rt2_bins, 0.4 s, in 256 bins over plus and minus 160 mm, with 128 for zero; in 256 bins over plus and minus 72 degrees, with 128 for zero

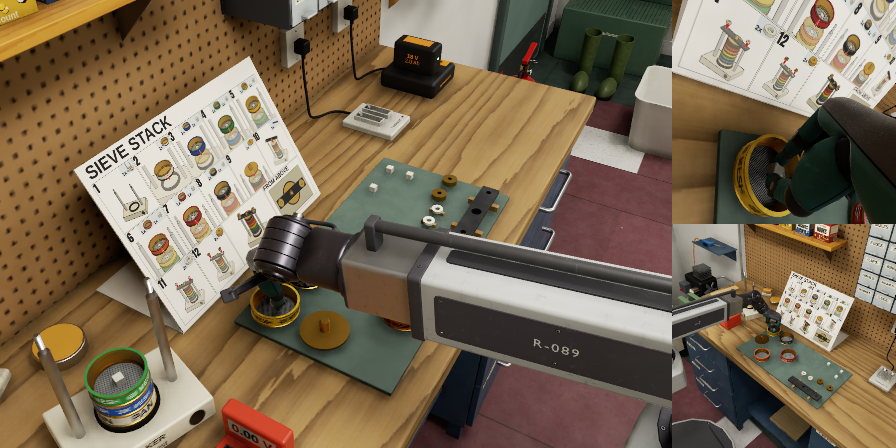R 677 23 40, -7 -13 -99, 89 -46 0, 0, tips 15 34 122, 16 58 121, 7 32 72, -8 29 65, -17 31 58. Base. Camera 166 541 794, 46 -62 -64, -80 -60 0

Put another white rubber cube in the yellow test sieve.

0 128 128 121 128 128 128 255 128 125 129 127 130 128 128 128 129 127 129 129 127 128 129 128 128 128
